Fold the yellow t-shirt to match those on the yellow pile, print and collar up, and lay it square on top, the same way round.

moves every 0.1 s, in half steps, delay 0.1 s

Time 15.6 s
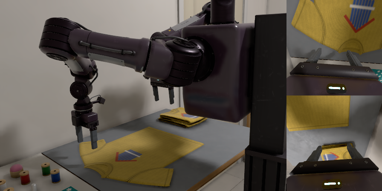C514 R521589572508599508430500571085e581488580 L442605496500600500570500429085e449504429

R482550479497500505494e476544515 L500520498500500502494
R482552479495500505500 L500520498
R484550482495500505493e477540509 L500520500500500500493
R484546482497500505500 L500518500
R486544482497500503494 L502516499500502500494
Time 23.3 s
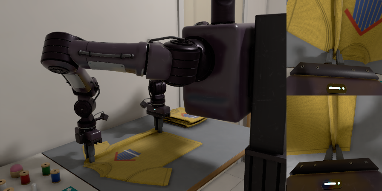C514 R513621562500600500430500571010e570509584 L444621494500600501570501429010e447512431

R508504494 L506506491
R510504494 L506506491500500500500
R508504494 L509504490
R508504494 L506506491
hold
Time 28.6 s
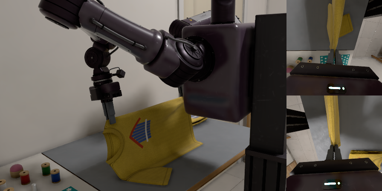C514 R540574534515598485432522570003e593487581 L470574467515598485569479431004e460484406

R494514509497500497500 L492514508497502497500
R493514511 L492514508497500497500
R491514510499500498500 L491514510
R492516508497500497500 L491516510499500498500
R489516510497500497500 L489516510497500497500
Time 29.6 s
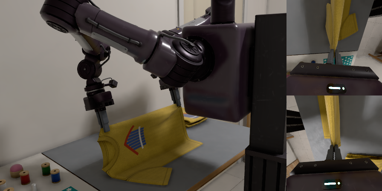C514 R533584541520596479433529569003e585491582 L464584474521596479567471432004e456486419

R486520517497500497500 L486520517497500497500
R486520517497500497500 L486520517497500497500e496504540
R484522517497500497500 L484522517497500497500
R484522517497498497500 L484522517497500497500
R483522519497500497500 L484522517497500497500
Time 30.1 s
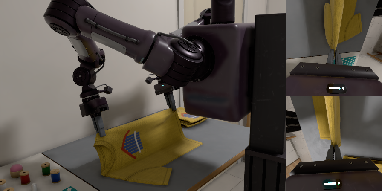C514 R529591546523594476434534567003e579494583 L459591479524594475566466433004e454488429

R483522519497500495500 L481522518497500497500
R483522519497500497500 L481522518497500497500
R481524518497500497500 L483522519497500497500
R481524518 L483522519499500498500
R483522519499500498500 L481522518499500498500
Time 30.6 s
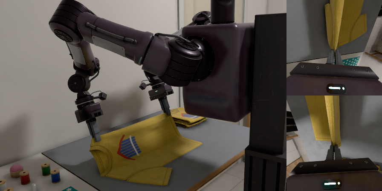C514 R523597552527592473435538566003e572497582 L453597484527592472565462434004e453492440

R483520519499500498500 L484522517499500498500
R483522519499500498500 L483522519498500500500
R483522519498500500500 L483522519498500500500
R483522519498500500500e468510488 L483522519499500498500
R484522517 L484522517
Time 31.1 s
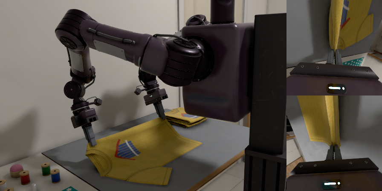C514 R518603557528591471436541565003e564501581 L449603489528591471564459435004e454498450

R484520517 L482522516
R484520517498500500500 L484520517498500500500
R484520517 L486520517
R484520517 L484520517e508536535
R484518517e470524489 L484518515
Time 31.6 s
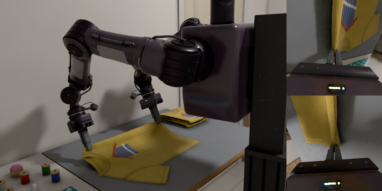C514 R513610563529591469436542565003e558504578 L443610495530591470563458435004e456505459

R486516515e475530492 L487516513
R488514514e476528490 L487514513
R488514514 L487514513
R487514513 L489514512
R489512512 L489512510
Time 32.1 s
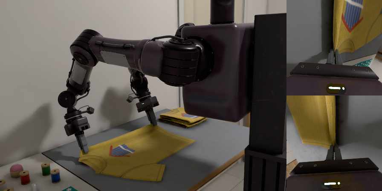C514 R508615567529591470436542565003e552510577 L438615500530591470563458435004e458512466

R489510510 L489510510
R491510510 L490510508
R494508509 L494508507e522556530
R495504503 L500504502
R500500500
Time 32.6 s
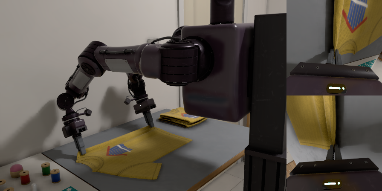C514 R505618570529591470436542565003e548513574 L435618503529591470564458435004e462521473

hold
L505498495
R502498499500500498500
hold
hold
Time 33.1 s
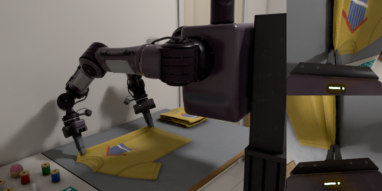C514 R505618571529591470436542565003e547513574 L435618503529591470564458435004e463522473

hold
hold
R505498497 L506498493
L506498491
hold
hold
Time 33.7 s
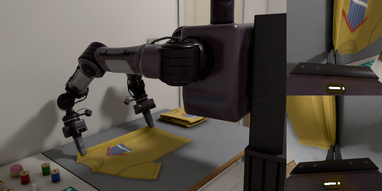C514 R505618570529591470437542565003e548513574 L435618503529591470564458435004e462522473

hold
R504498499500500500525 L505498495500500500524
hold
R502498499 L503496495
hold
hold
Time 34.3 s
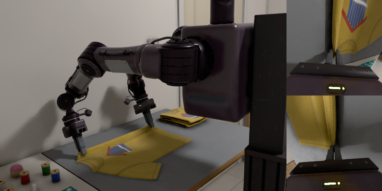C514 R505618571529591470437542565007e548513574 L435618503529591470563458435016e462521473

hold
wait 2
R502496499
L505496497
R500496498
L503496497
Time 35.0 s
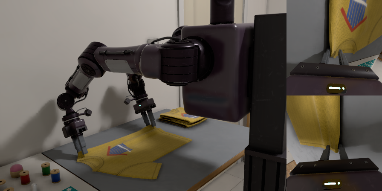C514 R505618571529591470437542565028e548513574 L435618503530591470563458435028e462521473

R502496499
hold
R500494500 L503494495
R498488501501500502500 L503486497502500500500
R498482501503500503500 L500482500503500503500e499484496
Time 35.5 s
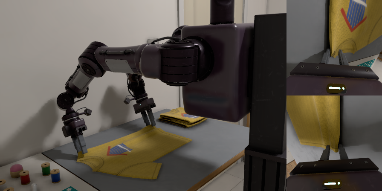C514 R505617571529591470437542565028e548512573 L435617503529591470563458435028e462521473

R498480501503500503500 L500480500503500503500e497482497
R500480502503500503500 L500480498503500503500
R500476500505500505500 L501478496505500505500
R503472495507500506500 L505472495505500505500
R509470490507500506500 L509468490507500506500
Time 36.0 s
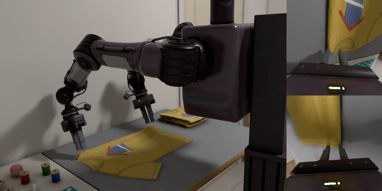C514 R504612572527592473435538566028e551508575 L434613504527592472564461434028e459514468

R514468485506500508504 L514468483506500508504
R519468482508500508500 L520468478508500508500
R524472479508500508508 L524472477510500509508
R525482475508500508500 L524480477508500508500
R523490475508500508508 L524488477508500508504
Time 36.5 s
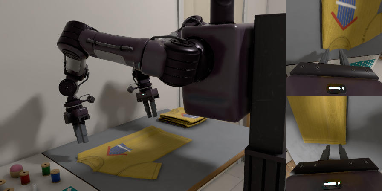C514 R508604568519596480433528569032e562501579 L438604500519596480567472431036e452505451

R524496477508500508500 L525496475509500506500
R525498475506500508504 L525498475509500506504
R525498473507500506500 L526498476506500508500
R526498476507500506504 L527498474506498508504
R526500476506500508500 L527500474507500506500
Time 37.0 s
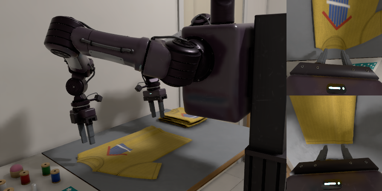C514 R514602561512599488431517570044e571500583 L444602493512599488569483429044e449502435

R527500474506500508504 L527500474507500506504
R527500472507500506500 L527500474507500506500
R527500472507500506500 L525500473507500506500e502496466
R527500474505500505500 L525500471505500505500
R526502476505500505500 L527500474505500505500
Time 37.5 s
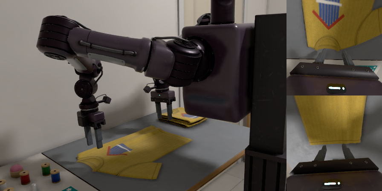C514 R521603554505600494430508571052e578499584 L451603486506600494570492429052e449502423

R526502476505500503500 L527502474505500503500
R525502475503500503500 L525502475503500503500
R522500477503500503500 L522502477503500503500
R521502480503500503500 L521500480503500503500
R521502482503500503500 L521500482501500502500
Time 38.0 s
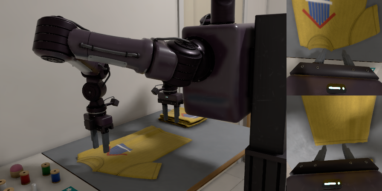C514 R527603548502600498430503572052e581500585 L457603480502600498570497428052e450503413

R518502486501500502500e500496498 L516500485501500502500
R508500492 L508500492
R503498497
hold
hold
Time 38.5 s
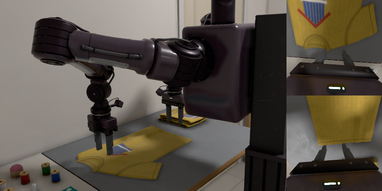C514 R531604544500600500430500572052e581499585 L461603476500600500570500429052e450504410

hold
hold
L500500500
R500500500 L500500502
hold
hold
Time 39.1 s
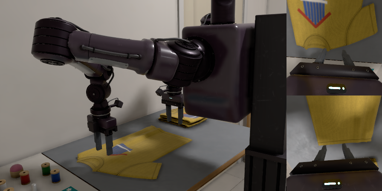C514 R530604544500600500430500572052e581499585 L461604477500600500570500428052e450504410

hold
R502508499 L504508499
R504520499 L505518497
R504528499e492528506 L505526497
R504530499e496536509 L507530498
R507534498e492534506 L509534498e493528511
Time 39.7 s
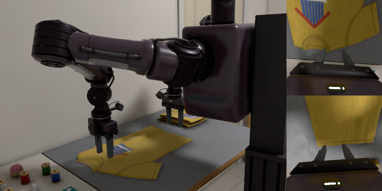C514 R531608544500600500430500572052e580503586 L461607476501600500570500429052e450506411

R505534497 L509536496e493534504
R505534497 L507534496e495534505
R505532497 L507530498e495532503
R505526497 L507526498e497524505
R504520499e501522504 L507522498
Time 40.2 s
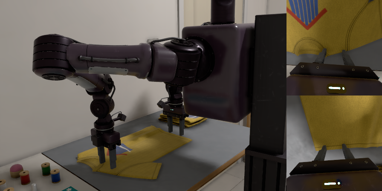C514 R532617544500600500430500571052e578510587 L463617476501600500570500428052e448514412

R502512499e500522502 L505512497
hold
hold
hold
hold
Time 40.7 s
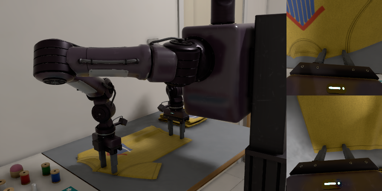C514 R532620544500600500430500572052e578513587 L464620475500600500570500428052e448515413

R502502500 L502500500
L502502500
L502504500500500502500
R502502499
hold
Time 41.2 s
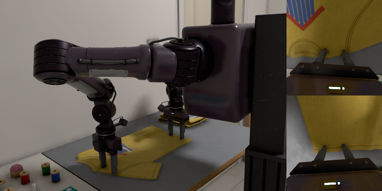C514 R532621544500600500430500571052e578513587 L464621476500600500570500429052e448516413

L502502499
L502504499
R502502500
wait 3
R502504500
hold
R502502499
L502504499
hold
hold
R502502500500498500493 L502504499500500500494
hold
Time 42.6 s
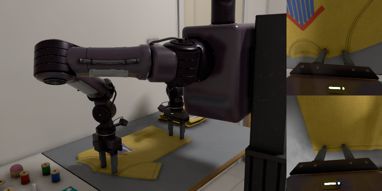C514 R532621544500600500430500572052e578514587 L464621476500600500570500429052e448516413

hold
R502504499
hold
hold
R502504500500500500495 L500504498500500500494
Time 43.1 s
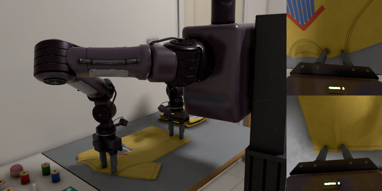C514 R532621544500600500429500571046e578514587 L464621476500600500570500429046e448516413

R500504502 L500504500
R499504504500502500495 L498504501500500500495
R497504503 L497504503
R497502503500500500494 L497504503500500500495
R497504505 L495504505
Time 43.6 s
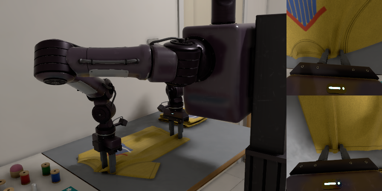C514 R532621544500600500430500571036e578514587 L463621476500600500570500428036e448516413

R497504505500500500495 L495504503500500500494
R497504505 L497504503
R497504503500500500495 L497504503498500500495
R497504505 L495504503
R497504505500500500494 L495504503500498500495
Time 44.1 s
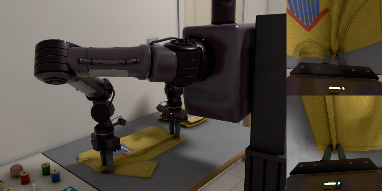C514 R530621545500600500430500571020e578513587 L462621477500600500570500428020e448516415

R497504505 L495504503
R497504503500500500495 L497504503500500502495
R497504505 L497504503
R497504505500500500497 L497504503500500500497
R497502505 L495504505
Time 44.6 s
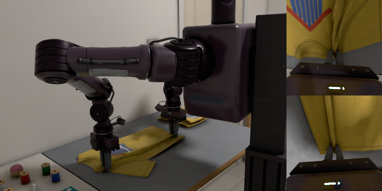C514 R529621546500600500430500571010e578513587 L461621478500600500570500428010e447516416

R497502503 L495504503
R497504505 L497504503
R497504503 L497504503
hold
R500504502
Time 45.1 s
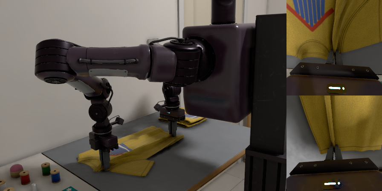C514 R528621548500600500430500571005e577513587 L460621480500600500570500429005e447516417

hold
L500506500
hold
hold
L500504498
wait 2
R500498502 L498498500
R500490502501502502500 L498490501
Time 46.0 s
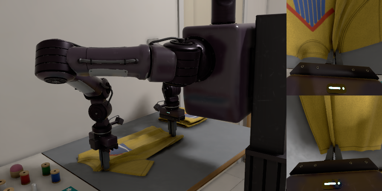C514 R528621548500600500430500571005e577513587 L460621480500600500570500429005e447516417

R500484502501502502495 L497484503
R499480504 L497478503
R497478503 L497476503
R497476503 L497476505
R497476505 L494474507
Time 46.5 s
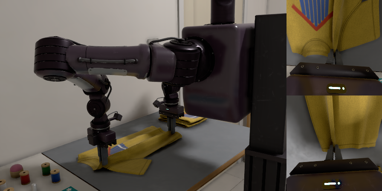C514 R527617549499600500430499572005e579511587 L458617481500600500570500429005e447514416

R494476507 L492472508
R494474509 L492472508
R493472511 L492472508
R491474510 L491472510
R490474508 L491472512
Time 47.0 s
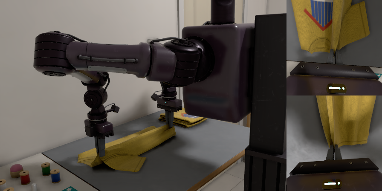C514 R525610551499600500430499572003e581508587 L456609483500600500570500429005e448511416

R489472510502500500500 L489470512
R491472512 L489470512501500502500e501484504
R489472512501500502500 L489470512503500503500e502482500
R488472514503500503500 L489470512503500503500e501488502
R488472514505500503500 L486472515503500505500e501488506
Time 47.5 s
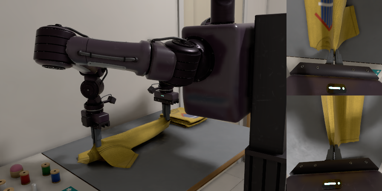C514 R522602554498600501430498572003e582504586 L453601487499600502570502429005e448507417

R487474513 L484474515503500505500e502488509
R486476515503500503500 L484474517503500503500
R486476517503500503500 L484474517503500503500
R486476517503500503500 L483474519503500503500
R484478517503500505500 L483476519503500503500e503480513
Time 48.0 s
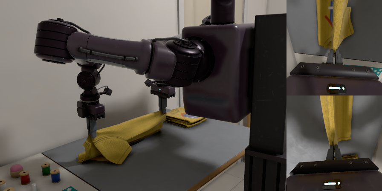C514 R517595559496600505430494572003e583501586 L448594492495600505570506429005e449504418

R484480517505500505500 L483478519503500505500e504474515
R483482519 L483480519503500505500e504478515
R483482519503500503500 L481482518503500503500
R484484517503500503500 L481480518503500503500
R484486517503500503500e493488496 L484482517503500503500
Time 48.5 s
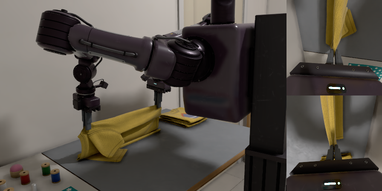C514 R513590564493599507431490571003e583499585 L443589497492599507570510429005e450499421

R486486517503500503500 L484482517503500503500
R486486517503500503500 L484484517503500503500
R486490515503500503500 L486484517503500503500
R486490515503500503500 L486486517
R486490515503500503500 L487488513501500502500
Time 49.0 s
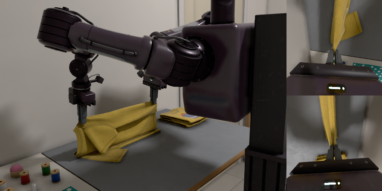C514 R508587569490599510431486571003e582497584 L437584502490599511569515429005e450497423

R487492513503500503500 L489488512501500502500
R489494512 L489488512503500503500
R491494510501500502500 L489490512
R491494510501500502500 L492492508
L497496505
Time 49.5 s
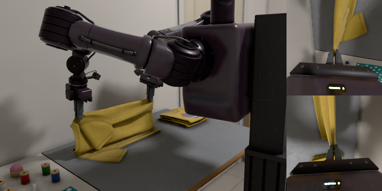C514 R504585573488599512431483571003e580496584 L433581506488599512569517430005e451497426

L500498500
hold
hold
hold
hold
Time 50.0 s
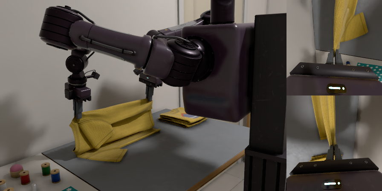C514 R503584574488598513431482570003e580496584 L433581507488599512569517430005e451497426

hold
hold
hold
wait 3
R500504500507500506500 L500502500504500507500
R498508501512500511500 L500508502511500513500
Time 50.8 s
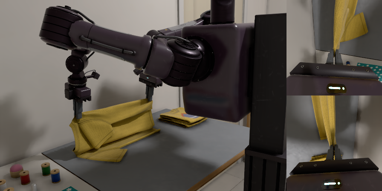C514 R503584574488598513431482570003e580496584 L433581507488599512569517430005e451497426

R500508500513500513500 L500510500513500513500
R500508500513500513500 L500508500513500513500
R500510500511500513500 L500510500512500511500
R500510500510500511500 L502512499510500509500
R502510499508500508500 L505514497508500508500
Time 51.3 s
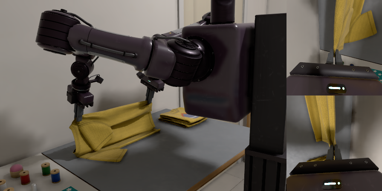C514 R502587574477594524434467567003e583498585 L432583508477595523566533432005e450499420

R505510495507500506500 L505514495506500508500e500504490
R510512492507500506500 L508512492507500506500
R513512489505500505500 L511510490507500506500
R513510487505500505500 L514514485505500505500
R516512483505500505500e496498499 L516514483503500503500
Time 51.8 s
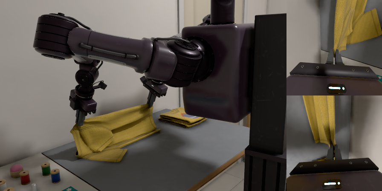C514 R504591573471591529436459565003e584500585 L434588506471591530564542435005e450502415

R516514483503500503500e496500501 L519514482503500503500
R516514483503500503500 L519514482503500503500
R516516483503500503500 L517516481501500502500
R516514485503500503500 L516518483501500502500
R516514485 L518518486503500503500
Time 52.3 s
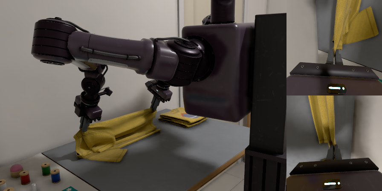C514 R507595569468589532438455564003e583501586 L438592502469589532563545436005e450504410

R516516485501500502500 L516516485
R516516485503500503500 L516516483501500502500
R516516485 L516518483501500502500
R516518485501500502500 L516520483501500502500
R516518485501500502500 L516520483501500502500
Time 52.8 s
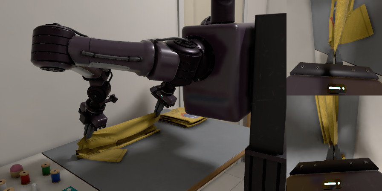C514 R512600565466588534439452563003e582503586 L442597497466588534562548437005e450508406

R516518485 L518518484
R516518483502500500500 L516518485502500500500e502524484
R516516483 L516518483e502528482
R516514483501500502500e495518503 L517518481501500502500e503518486
R516516485e501524504 L516516483
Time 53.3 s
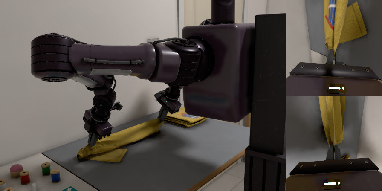C514 R515605561466587535439451562003e579506586 L446603494465587535561549438005e451513402

R518516486e499524504 L518516486
R516514485e493520502 L518516486
R516514485 L516516483e505516487
R516514483 L516516483e506526483
R516512483 L516514483
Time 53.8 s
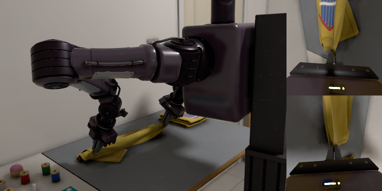C514 R520610557465587536440450562003e578512587 L451608489465587535561550438005e452516399

R516512485 L516514483
R516512485 L516514483
R516512485 L516512485
R515512487 L515512487
R513510487 L516512485e508518485
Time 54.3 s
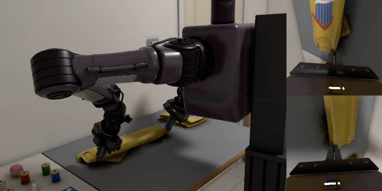C514 R524613552465586536440450562003e575515587 L455612485465587535560550438005e453520395

R513508487 L515510487e508520483
R513508487 L513510487e505512487
R513510487 L512508486e506504491
R513508489 L513508489
R511506490 L513506491
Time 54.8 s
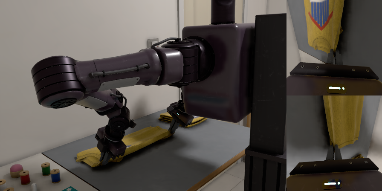C514 R527616549465587536440450562003e571518586 L458616481465587535561550438005e456524391

R510506492 L511506490
R510506492 L511506490
hold
L502500499
hold
